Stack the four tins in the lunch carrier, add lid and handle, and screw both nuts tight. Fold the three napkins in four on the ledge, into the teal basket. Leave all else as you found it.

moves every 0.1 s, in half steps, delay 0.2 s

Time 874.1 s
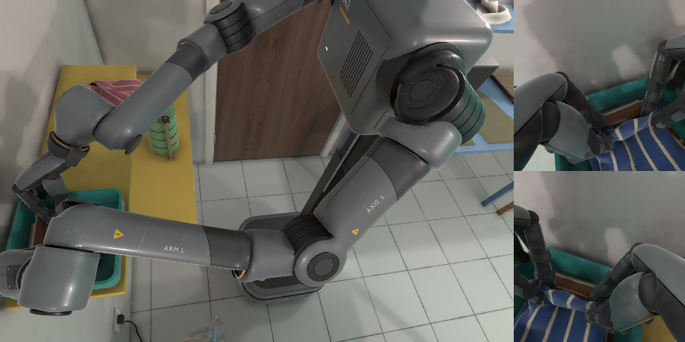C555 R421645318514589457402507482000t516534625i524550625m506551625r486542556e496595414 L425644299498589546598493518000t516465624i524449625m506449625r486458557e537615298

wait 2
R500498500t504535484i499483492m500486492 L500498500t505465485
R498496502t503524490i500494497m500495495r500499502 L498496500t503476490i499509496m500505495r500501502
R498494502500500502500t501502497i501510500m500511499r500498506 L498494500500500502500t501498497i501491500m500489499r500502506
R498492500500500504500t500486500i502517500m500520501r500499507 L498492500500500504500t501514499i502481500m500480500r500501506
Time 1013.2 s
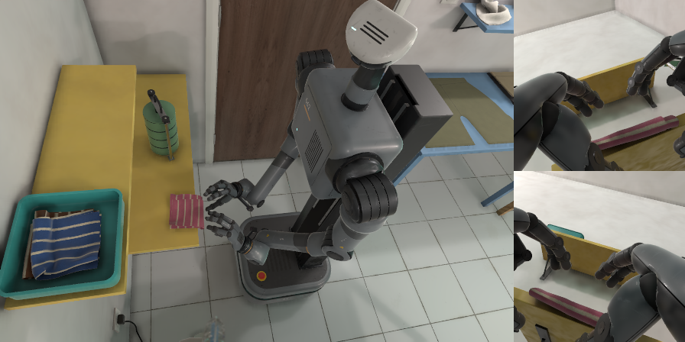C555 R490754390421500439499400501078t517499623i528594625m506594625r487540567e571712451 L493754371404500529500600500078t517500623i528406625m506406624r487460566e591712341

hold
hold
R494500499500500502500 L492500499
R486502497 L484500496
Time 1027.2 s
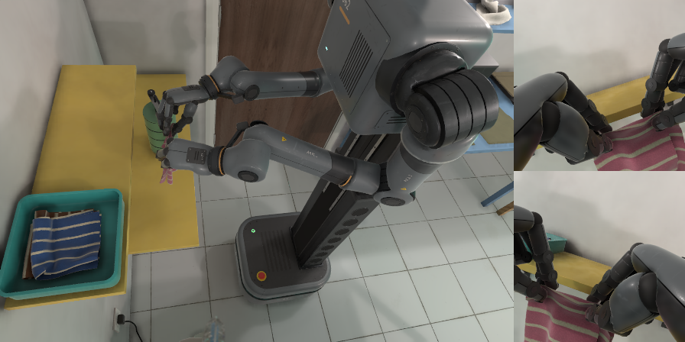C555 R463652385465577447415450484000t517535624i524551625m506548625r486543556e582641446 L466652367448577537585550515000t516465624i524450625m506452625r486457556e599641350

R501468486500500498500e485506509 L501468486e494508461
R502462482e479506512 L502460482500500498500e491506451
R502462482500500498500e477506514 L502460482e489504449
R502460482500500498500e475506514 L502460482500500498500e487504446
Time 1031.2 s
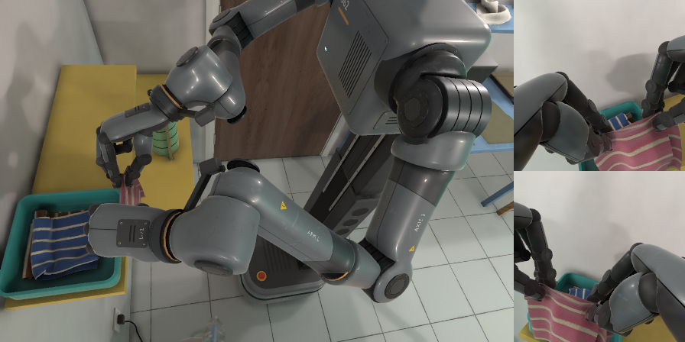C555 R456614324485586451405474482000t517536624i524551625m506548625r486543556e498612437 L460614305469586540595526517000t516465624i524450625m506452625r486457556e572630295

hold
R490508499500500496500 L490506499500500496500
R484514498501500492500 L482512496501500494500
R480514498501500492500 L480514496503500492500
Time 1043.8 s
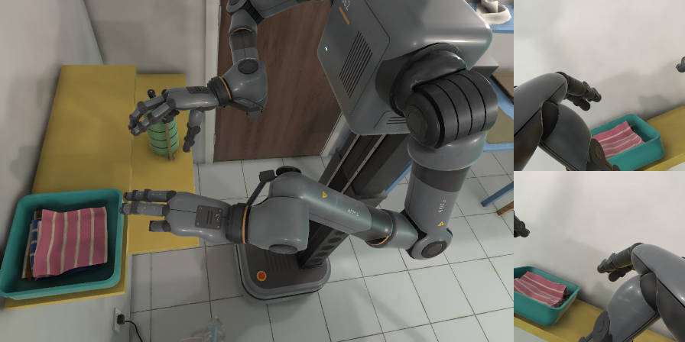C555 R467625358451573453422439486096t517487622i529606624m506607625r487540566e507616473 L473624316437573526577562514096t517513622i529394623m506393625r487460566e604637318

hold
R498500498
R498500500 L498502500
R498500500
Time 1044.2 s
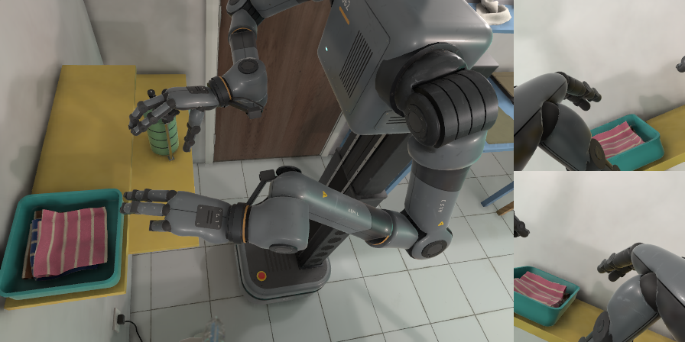C555 R467625357451573453422439486096t517487622i529606624m506607625r487540566e507616473 L473624316437573526577562515096t517513622i529394623m506393625r487460566e604637318

L500500500
hold
hold
hold
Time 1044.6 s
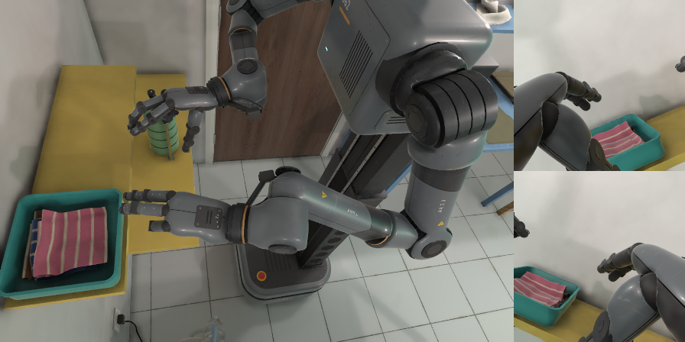C555 R467626357451573453422439486096t517487622i529606624m506607625r487540566e507616473 L473624316437573526577562514096t517513622i529394623m506393625r487460566e604637318

hold
hold
hold
hold
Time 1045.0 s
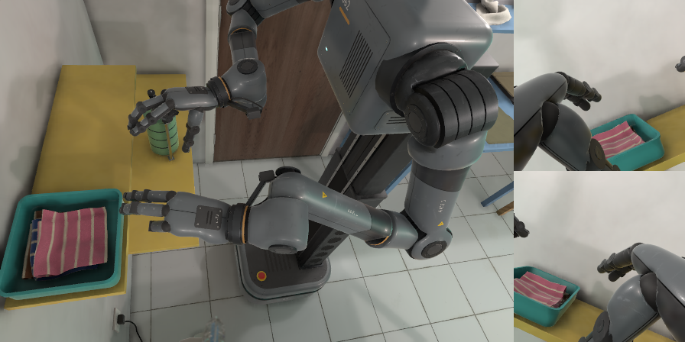C555 R467625357451573453422439486096t517487622i529606624m506607625r487540566e507616473 L473624316437573526577562514096t517513622i529394623m506393625r487460566e604637318

hold
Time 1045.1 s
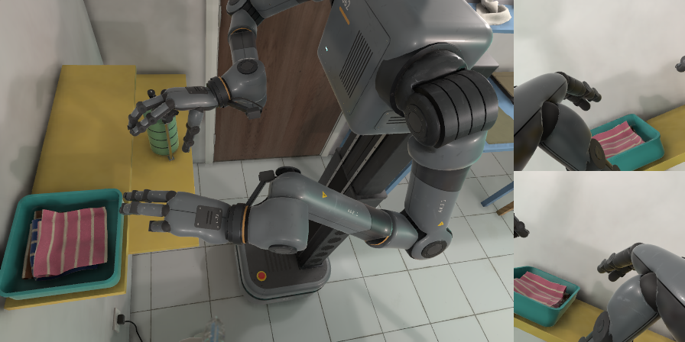C555 R467625357451573453422439486096t517487622i529606624m506607625r487540566e507616473 L473624316437573526577562514096t517513622i529394623m506393625r487460566e604637318

hold
hold
hold
hold
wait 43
done
